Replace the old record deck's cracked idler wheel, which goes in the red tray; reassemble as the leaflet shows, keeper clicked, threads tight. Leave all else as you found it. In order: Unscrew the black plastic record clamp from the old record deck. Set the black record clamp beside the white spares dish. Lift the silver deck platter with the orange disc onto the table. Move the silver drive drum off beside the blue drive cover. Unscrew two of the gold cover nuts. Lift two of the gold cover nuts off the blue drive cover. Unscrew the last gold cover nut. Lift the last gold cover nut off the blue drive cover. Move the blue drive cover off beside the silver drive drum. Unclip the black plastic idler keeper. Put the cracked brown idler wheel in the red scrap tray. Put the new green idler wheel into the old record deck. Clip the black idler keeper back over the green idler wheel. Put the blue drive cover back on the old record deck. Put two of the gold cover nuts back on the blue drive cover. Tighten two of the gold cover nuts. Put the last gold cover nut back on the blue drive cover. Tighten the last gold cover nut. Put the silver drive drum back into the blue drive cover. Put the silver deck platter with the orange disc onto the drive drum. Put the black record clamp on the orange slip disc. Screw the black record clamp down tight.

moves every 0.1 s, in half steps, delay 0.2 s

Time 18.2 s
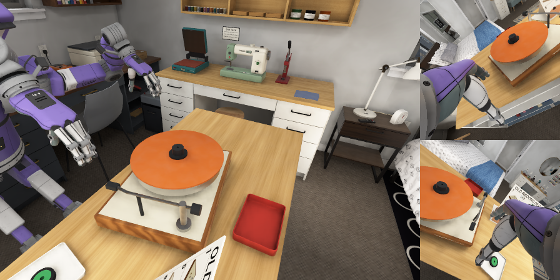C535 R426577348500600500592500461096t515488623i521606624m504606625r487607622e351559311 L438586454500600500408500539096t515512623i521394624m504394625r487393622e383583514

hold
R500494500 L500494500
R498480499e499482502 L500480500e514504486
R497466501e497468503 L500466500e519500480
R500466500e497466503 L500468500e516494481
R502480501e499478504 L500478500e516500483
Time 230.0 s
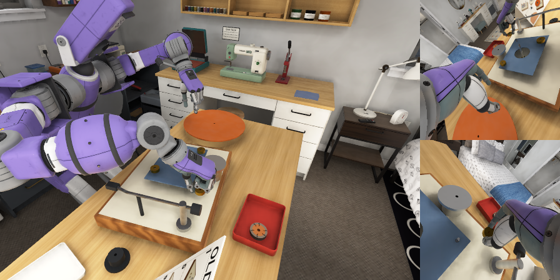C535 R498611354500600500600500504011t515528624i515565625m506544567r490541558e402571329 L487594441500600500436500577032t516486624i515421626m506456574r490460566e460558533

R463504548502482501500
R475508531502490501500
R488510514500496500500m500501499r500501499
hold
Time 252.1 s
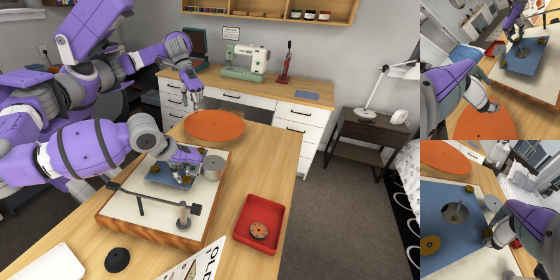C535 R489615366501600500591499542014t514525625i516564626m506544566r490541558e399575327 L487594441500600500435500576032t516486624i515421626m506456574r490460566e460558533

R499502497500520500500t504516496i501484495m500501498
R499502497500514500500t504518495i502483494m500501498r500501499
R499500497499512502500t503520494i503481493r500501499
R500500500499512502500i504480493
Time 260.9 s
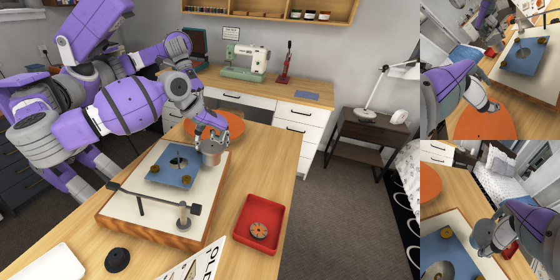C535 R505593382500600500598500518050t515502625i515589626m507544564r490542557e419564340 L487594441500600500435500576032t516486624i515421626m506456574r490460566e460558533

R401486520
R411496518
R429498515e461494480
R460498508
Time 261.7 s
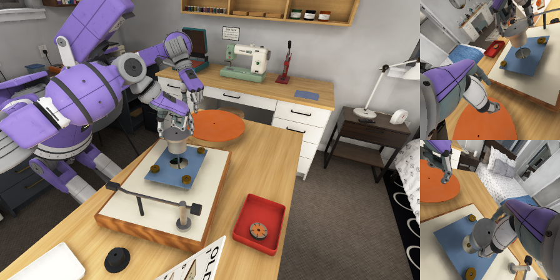C535 R480590387500600500598500518050t515502625i515589626m507545563r490543556e405563331 L487594441500600500435500576032t516486624i515421626m506456574r490460566e460558533

R499498502500500500500
hold
hold
hold
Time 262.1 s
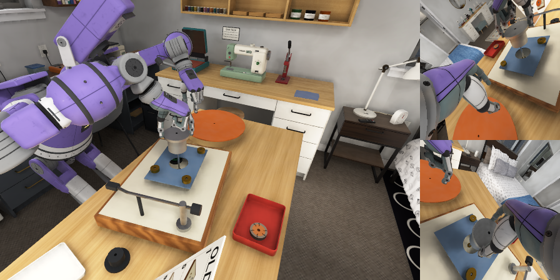C535 R480590387500600500598500518050t515502625i515589626m507545563r490543556e405563331 L487594441500600500435500576032t516486624i515421626m506456574r490460566e460558533

hold
R501498498
R501504498
R500508500
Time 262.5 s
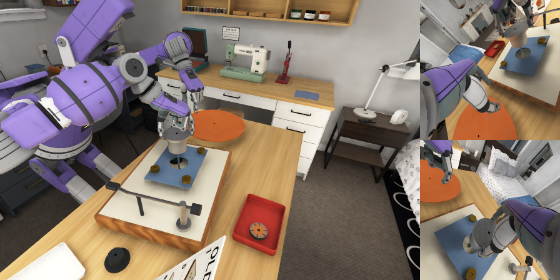C535 R480590387500600500598500518050t515502625i515589626m507545563r490543556e405563331 L487594441500600500435500576032t516486624i515421626m506456574r490460566e460558533

R499508502
R499508502
R500508500
R500508500
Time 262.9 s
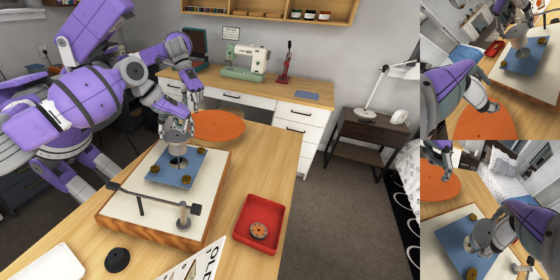C535 R480592387500600500598500518050t515502625i515589626m507545563r490543556e405564331 L487594441500600500435500576032t516486624i515421626m506456574r490460566e460558533

R500508500
R500506500
hold
hold
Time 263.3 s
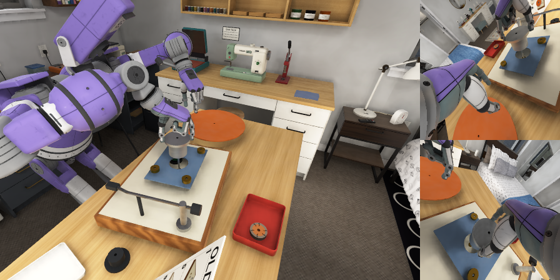C535 R481595387500600500598500518050t515502625i515589626m507545563r490543556e405565331 L487594441500600500435500576032t516486624i515421626m506456574r490460566e460558533

R500516500
R500538500
R498552499
R498550499
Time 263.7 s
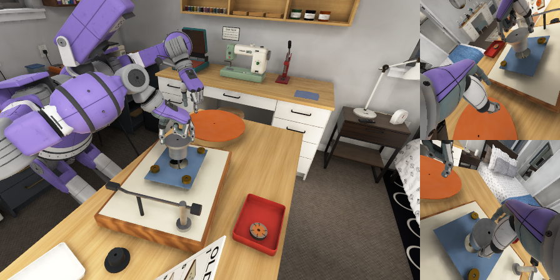C535 R481599387500600500598500518050t515502625i515589626m507545563r490543556e405567330 L487594441500600500435500576032t516486624i515421626m506456574r490460566e460558533

R499546502
R499542502
R500534500e498506499
R500520500
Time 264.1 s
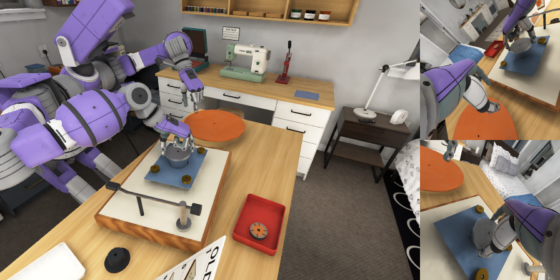C535 R481609387500600500598500518050t515502625i515589626m507545563r490543556e404572329 L487594441500600500435500576032t516486624i515421626m506456574r490460566e460558533

R500506500
hold
hold
R500500500t500513500i501487500
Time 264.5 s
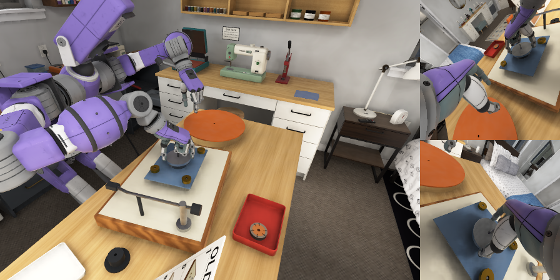C535 R481613387500600500598500518051t515501625i515590626m507545563r490543556e403572329 L487594441500600500435500576032t516486624i515421626m506456574r490460566e460558533

Rt500499500i500499500
Ri500501500
Rt500499500i500502500
Rt500499500i500502500
Rt500498500i500502500
Rt500493500i500507500m500499504r500499504
Rt500494500i500507500m500498507r500499505
Rt500497500i500505500m500498507r500499505
Rm500500506r500499505
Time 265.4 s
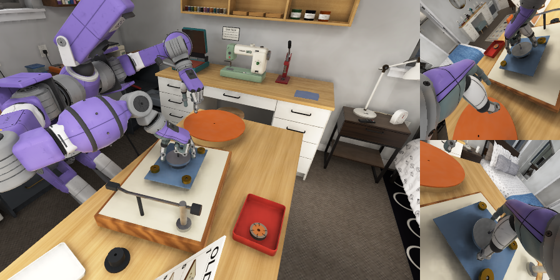C535 R481612387500600500598500518063t515493625i515599626m507543567r490542560e403572329 L487594441500600500435500576032t516486624i515421626m506456574r490460566e460558533

Rm500501504r500499504
Rm500501503r500499503
Rr500499502
hold
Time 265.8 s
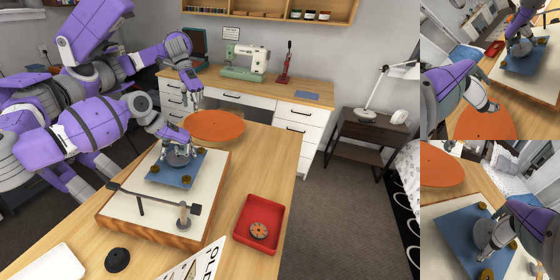C535 R481612387500600500598500518064t515493625i515600626m507544574r490540566e403572329 L487594441500600500435500576032t516486624i515421626m506456574r490460566e460558533

R500498500
R500494500
R500482500
R500464500
R500442500
R500424500
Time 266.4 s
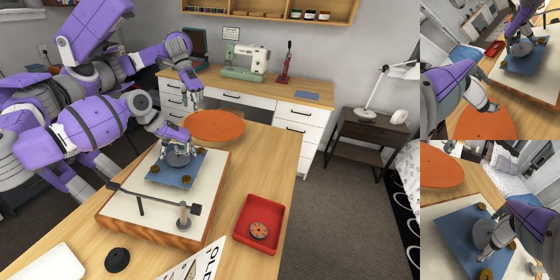C535 R481610387500600500598500518064t515493625i515600626m507544574r490540566e404571329 L487594441500600500435500576032t516486624i515421626m506456574r490460566e460558533

R500424500
R499440502
R500460500
R500482500
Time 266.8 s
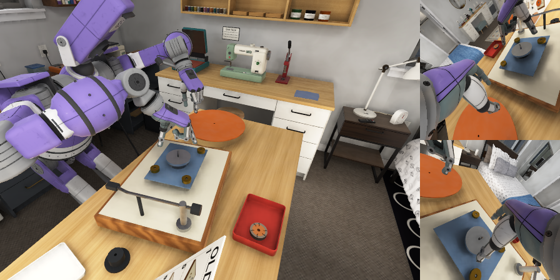C535 R480595387500600500598500518064t515493625i515600626m507544574r490540566e405565331 L487594441500600500435500576032t516486624i515421626m506456574r490460566e460558533

hold
hold
hold
Li500498500m500500501
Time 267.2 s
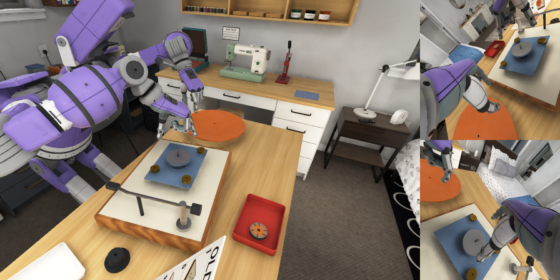C535 R480591387500600500598500518064t515493625i515600626m507544574r490540566e405565331 L487594441500600500435500576032t516486624i515421626m506456574r490460566e460558533

Lt499506501i501492501m500499512r500501505
Lt499515501i503482501m499487534r499499525
Lt500522499i505479499m498456547r498473550
Lt500519497i505483497m498443536r498445549
Lm499453515r498437527
Lt500505499m500475502r500463505
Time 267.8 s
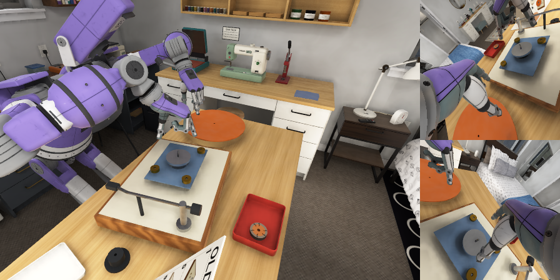C535 R480591387500600500598500518064t515493625i515600626m507544574r490540566e405565331 L487594441500600500435500576074t515504625i519400626m504430619r489449608e460558533

Li500498499m500491499r500482498
hold
hold
Ri501501500m500500503
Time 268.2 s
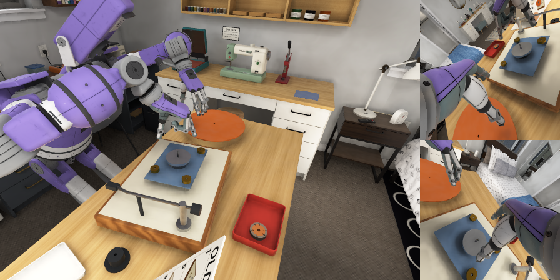C535 R480591387500600500598500518064t515493625i515600626m507544574r490540566e405565331 L487594441500600500435500576096t515512623i521397625m504394626r488396622e460558533

Rt500498499i502503499m499502518r500499510
Rt500496499i504504499m498522541r499507535
Rt500495499i505505499m498544545r498533552
Rm499554531r498560543
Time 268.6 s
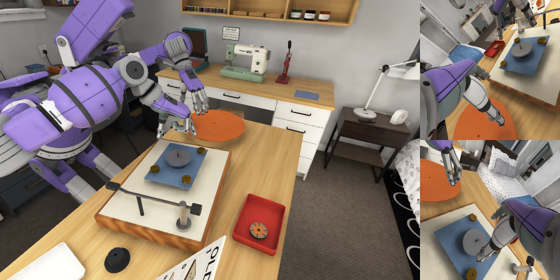C535 R480591387500600500598500518065t515492624i517600626m506544586r490538573e405565331 L487594441500600500435500576096t515512623i521398626m504394625r488394622e460558533

Rm500538511r499554520
Rm500522501r500531503
Rm500510499r500515498
Rm500505499
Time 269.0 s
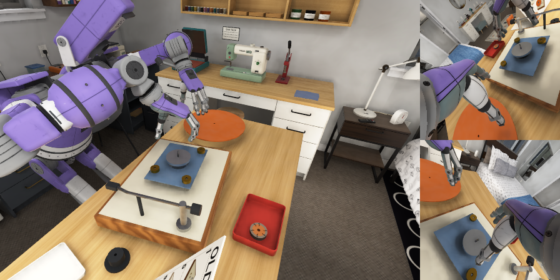C535 R480591387500600500598500518096t515488623i521605624m504599627r488597624e405565331 L487594441500600500435500576096t515512623i521398626m504394625r488394622e460558533

Rt500506501i500498500m500500499r500502499 Lt500498501i500499500m500502500r500501500
R505500509502510501500t500511501i500493501m500493499r500493499 L502496505499496502500t500493501i500505500m500508500r500507500
R511500522506522502500t500514501i500488501m500489500r500489500e519486512 L506492511499488502500t500489501i500509500m500512500r500511500
R519502533509532504500t500506500m500488500r500489500e532480522 L515492528496474505500t500486501i500510499m500512500r500511500
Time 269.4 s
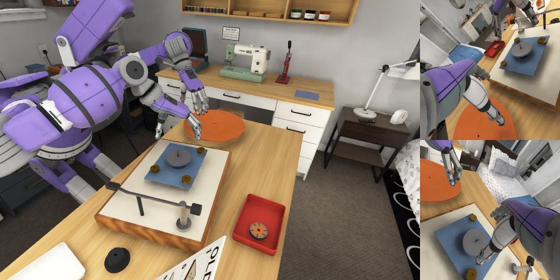C535 R481591387500600500599500517096t515492624i521602625m504605625r488605622e406564332 L487594441500600500435500576096t515511623i521398626m504395625r488395622e460558533

R523502544513542505500t500504500i500495498m500494500r500495500 L521496543494460509500t500489503i500502501m500502501r500505500
R525502549513546505500i500501499m500495500r500496500 L527500552493450512500t500506499i500499500m500501500r500500499
R525500549513548505500t500504500m500499500 L531500558492446514500t500505498i500502500m500503500r500503500
R524500547513548505500t500501500i500499500m500498500 L532500560493444512500t500500498i500501499
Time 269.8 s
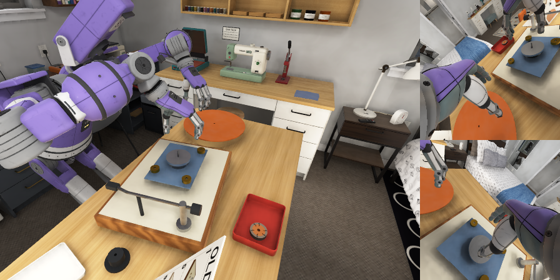C535 R485592395497600509600503491075t515502624i521591626m504593625r488593622e415560338 L490592448495600496419499559076t515497626i521407626m504405626r488406622e457558538

R525502549513548505500 L531500562495442513500t500493500m500501500
R524502548513548505500e547480554 L529500561494442515500t501476500i500514500m500509499e484498517
R524502547513548505500 L530500560492442514500t500501500i500501500m500501500e484498519
R524500548515548506500 L529500561493442512500t500500499i500502500m500501500e488500513
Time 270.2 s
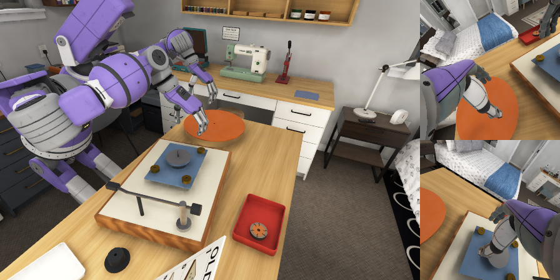C535 R490592406498598519590510458072t515504624i521591625m504591625r488591622e426557348 L496592460489598487403491521074t515497625i521408626m504409625r488409622e454559543

R524502548513548505500 L530500560495442513500t500509499i500493500m500496501e491500511
R524504548513548505500 L530502560495442513500m500498500e492500510
R523502550513548505500 L529502561493442512500e493500508
R524502548513548505500 L529502561493444512500
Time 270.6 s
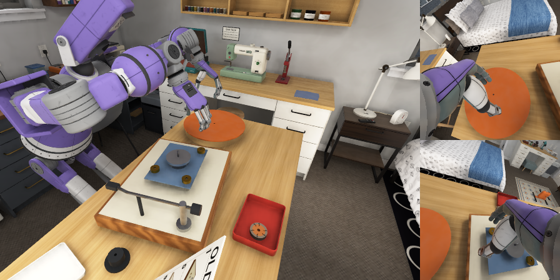C535 R495592417503596529569519430072t515504624i521591625m504591625r488591622e435554361 L503592473487596476404481478069t515495625i521411626m504410626r488409622e451559545

R525502551513548505500 L529500561492442514500
R523502550513546505500e522488567 L528502559492444514500
R523502550515548506500e517482570 L528502559494442515500
R523508550515548506500e517492570 L527502561495442513500
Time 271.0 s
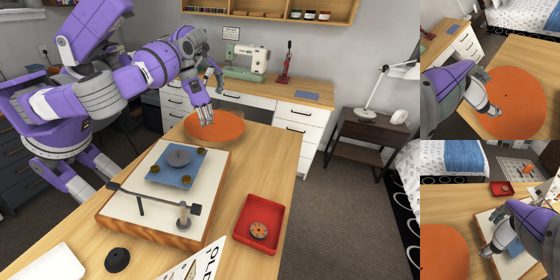C535 R501592428510593536539530413072t515504624i521591625m504591625r488591622e441553375 L509592485490593465424470443072t515496625i521410626m504409625r488409622e450560547

R524520548513548505500 L528504559493442512500
R521542545511544504500 L528524559493444512500
R518562540511538504500 L527548556495446513500
R514576529507528503500 L521574545496456509500e500520506
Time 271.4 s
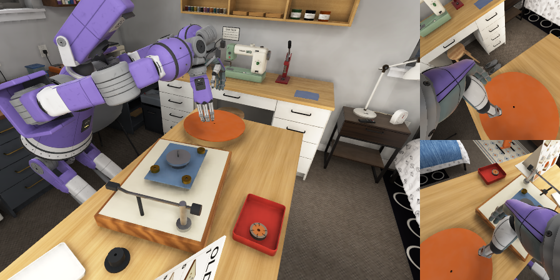C535 R506595438520589540505540408072t515504624i521591625m504591625r488591622e445555390 L515593498498590456458459419072t515496625i521409626m504409625r488409622e451561546

R508580518504516501500 L512592529498472506500e499522508
R503572508503508499500 L507586516499486504500
R501556503 L501570507499494502500
R500530500 L500540500
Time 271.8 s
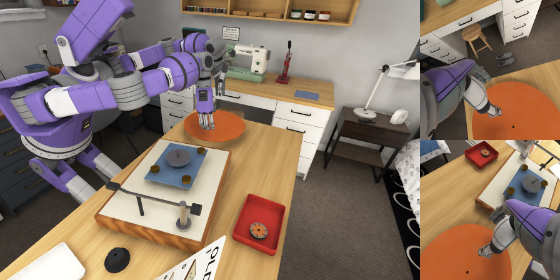C535 R509611444525588540488544411072t515504624i521591625m504591625r488591622e448564394 L519610507504589454485455412072t515496625i521409626m504409625r488409622e451566547

R498512499 L500514500
L500502500
hold
hold
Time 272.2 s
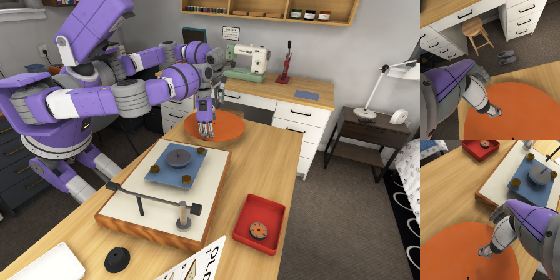C535 R509617444526588541487545411072t515504624i521591625m504591625r488591622e448566394 L519617507504589454487455412072t515496625i521409626m504409625r488409622e451568548

R499508502 L498510499
R499518504 L496520499
R498530506 L496530499
R500536504 L499534497
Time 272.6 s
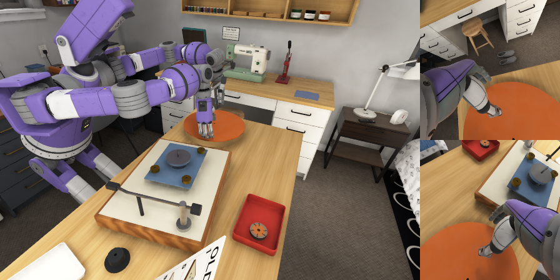C535 R508619444526588541487545411072t515504624i521591625m504591625r488591622e448567394 L519619507504589454486455412072t515496625i521409626m504409625r488409622e451569548

R500536504 L500536496
R500532504 L500534496
R500530504 L498530495
R501526507 L499524493
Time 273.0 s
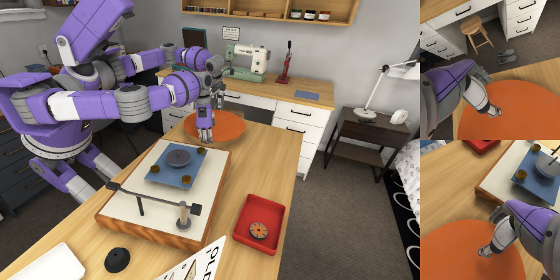C535 R508626445526588541487545411072t515504624i521591625m504591625r488591622e449571394 L519627506504589454486455412072t515496625i521409626m504409625r488409622e451571548

R501520509 L499520491
R501518509 L499518491
R501512507 L499512491
R501506507 L499506493
